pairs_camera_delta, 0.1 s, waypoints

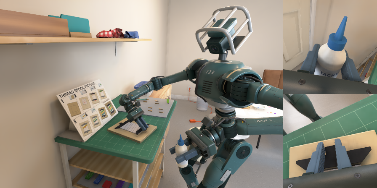R 22 202 1012, 60 78 -15, -54 26 -80, 21. L 120 210 579, -89 43 -10, -25 -30 92, 38. Base. Camera 550, 0 -95 -31

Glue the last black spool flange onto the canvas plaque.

R: position x=-1 y=+11 z=+4 rotation rx=+0.2 ry=+0.5 rz=+0.1 grip=-21 | L: position x=+0 y=+0 z=+0 grip=-10 | base forward=-1 left=+0 turn_left=+0.0
